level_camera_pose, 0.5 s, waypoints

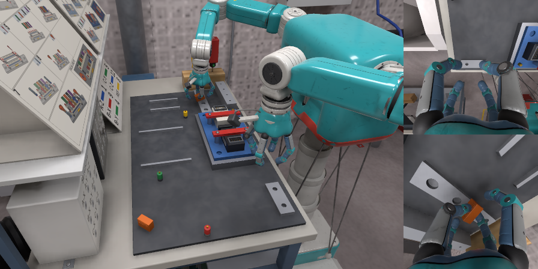R -7 589 1065, -4 98 17, -23 -18 96, 11, tips 0 -7 121, 39 0 123, 0 18 126, -39 0 123. L 153 437 512, 0 100 1, -84 0 55, 45, tips 0 29 123, 29 0 123, 0 -29 123, -29 0 123. Base. Camera 636, 0 60 80, 100 -1 0
R498647516496598517477482596011t500500500i500500500m500500500r500500500 L538609378500600501416500555045t500500500i500500500m500500500r500500500 B500500500

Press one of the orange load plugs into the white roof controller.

R499648517496598517477482596001t500503499m500493498 L538609378500600500416500555044t500501500m500500501
